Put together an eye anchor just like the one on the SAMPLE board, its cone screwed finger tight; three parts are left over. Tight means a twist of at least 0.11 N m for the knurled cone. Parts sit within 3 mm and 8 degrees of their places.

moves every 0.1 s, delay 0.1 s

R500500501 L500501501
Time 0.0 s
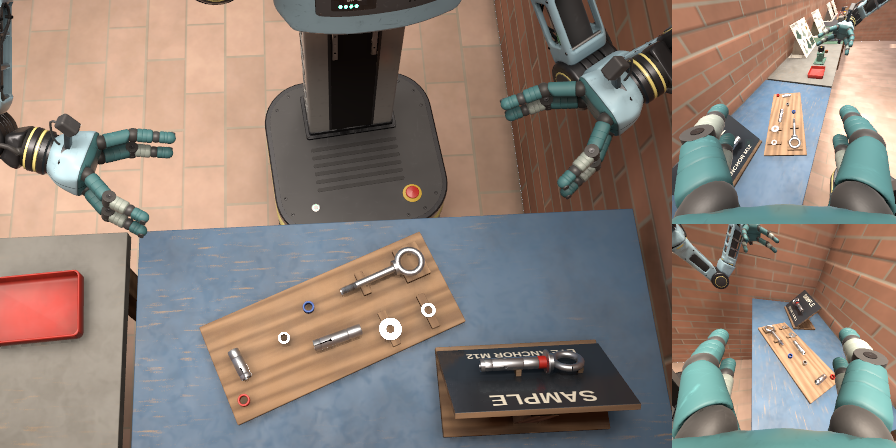C571 R434738344595524480485478404111t519434631i519566631m481566631r481434631e397683418 L563722351418534454456513589112t519566631i519434631m481434631r481566631e601773407

B501497505
B503488519
B505476538
B508466554
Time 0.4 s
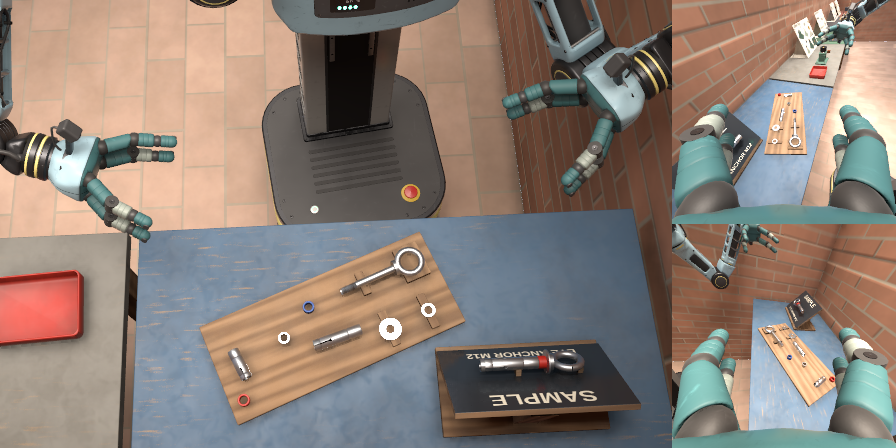C571 R436738339596525485490478403111t519434631i519566631m481566631r481434631e395683410 L564723353420534450452513587112t519566631i519434631m481434631r481566631e598773410

B510460564
L499500500 B512459567
R501501500 B511461563
B509468553
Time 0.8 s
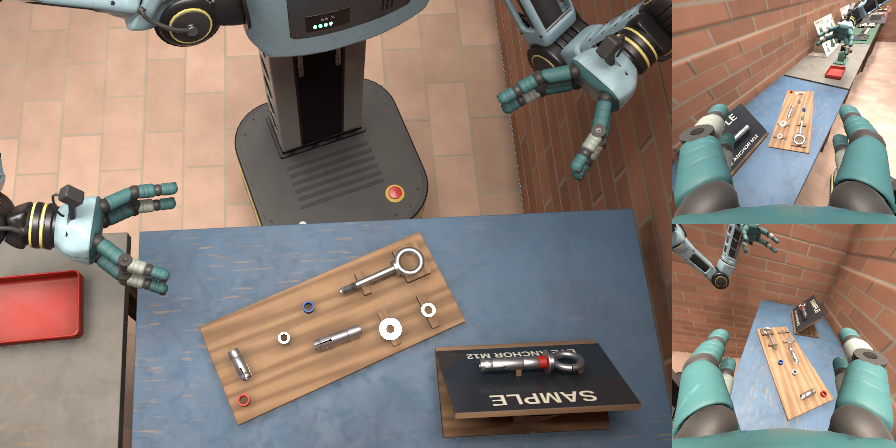C571 R441738320597524502508478403111t519434631i519566631m481566631r481434631e389683383 L565722356431535437437513576112t519566631i519434631m481434631r481566631e589773420

B505477537
B502489518
hold
hold
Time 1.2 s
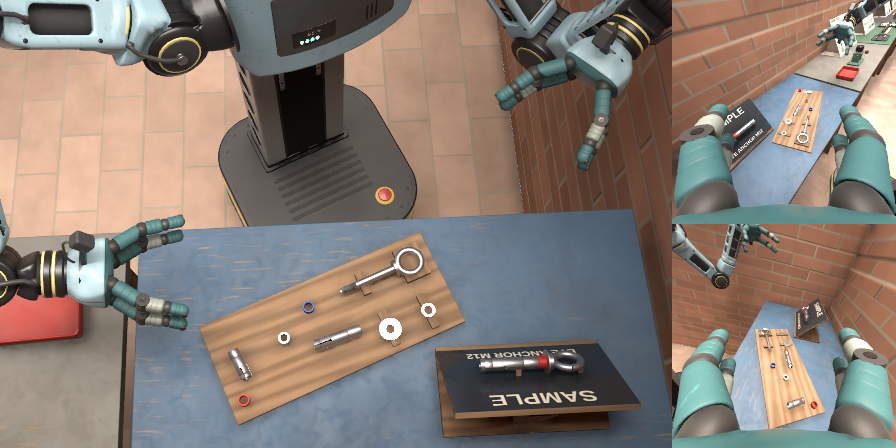C571 R445738313597524509514479403111t519434631i519566631m481566631r481434631e388683373 L565722358435535432432513572112t519566631i519434631m481434631r481566631e585773423

hold
hold
hold
hold
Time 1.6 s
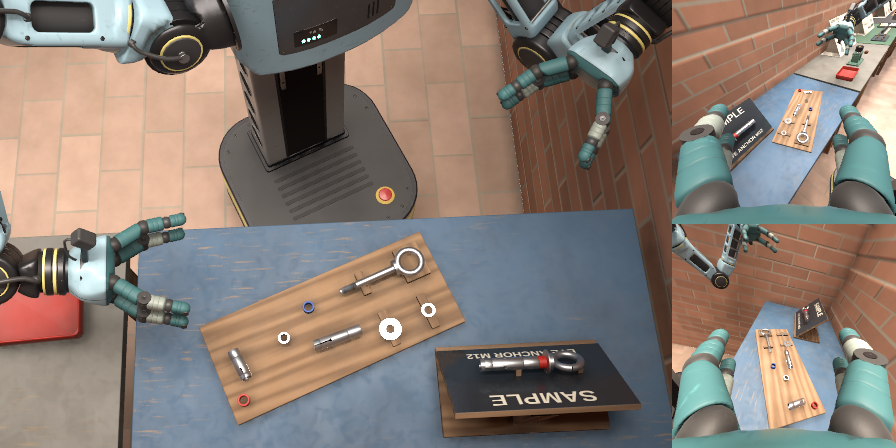C571 R445738314597524509514478403111t519434631i519566631m481566631r481434631e388683373 L565722358435535432432513572112t519566631i519434631m481434631r481566631e585773423

hold
R500499501 L500499501
R500493501e500492500 L500493501e500492500
R500484501e500483500 L500484501e500483500
R500474501e500475501 L500474501e501474499
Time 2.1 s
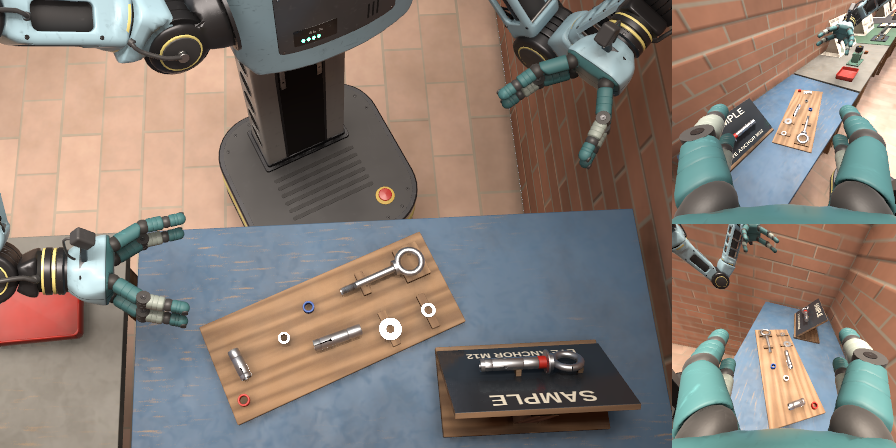C571 R445736314597524509514478403111t519434631i519566631m481566631r481434631e388681373 L566720358435535432432513572112t519566631i519434631m481434631r481566631e586771423

R500468501e501471502 L500468501e503469497
R500468501e501471502 L500469501e503470498
R500470501e501472501 L500471501e501472499
R500474501e500473500 L500474501e499474500
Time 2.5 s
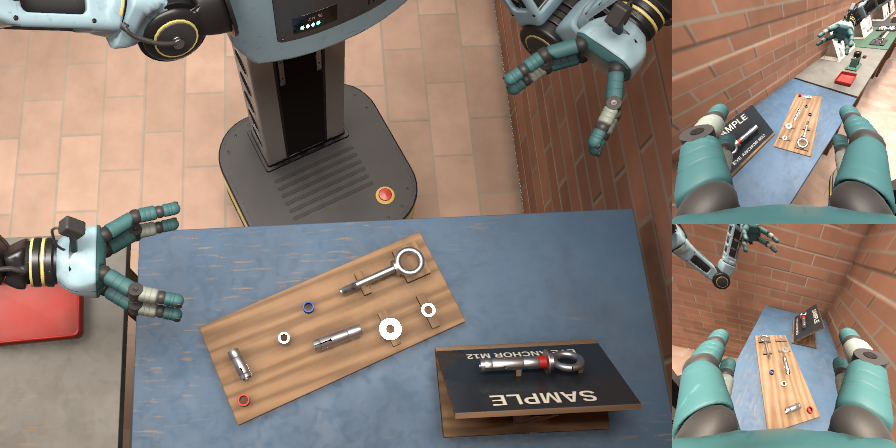C571 R445725314597524509514478403111t519434631i519566631m481566631r481434631e388671374 L566710358435535432432513572112t519566631i519434631m481434631r481566631e586761422

R500478501e499475498 L500477501e497476502
R500485501e499481497 L500485501e496482504
hold
hold
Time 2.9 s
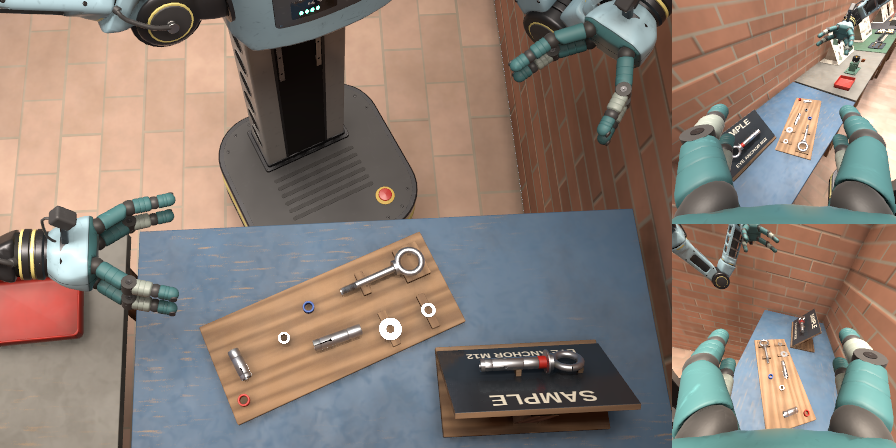C571 R445719314597524509514478403111t519434631i519566631m481566631r481434631e388664373 L566704358435534432432513572112t519566631i519434631m481434631r481566631e585754423

hold
hold
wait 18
R500502502
R502507506499497501500
